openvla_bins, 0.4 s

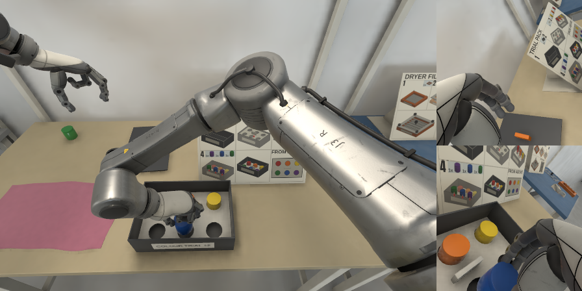R -103 205 572, 1 72 69, 93 -26 26, 39, tips 14 22 134, 26 78 136, 7 78 135, -11 47 60. L -360 -122 558, 0 72 70, -69 50 -52, 68, tips 12 -9 134, 26 -93 136, 6 -93 136, -11 -43 72. Base. Head -1 44. Camera 666, 0 -72 -69

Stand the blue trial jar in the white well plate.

128 133 133 127 129 129 60 127 128 128 128 128 128 128 128 128 128 128 128 128 128 128 128 128 128 167 128 128 128 128 128 128 128 128 128 128 128 128 128 128 128 128 128
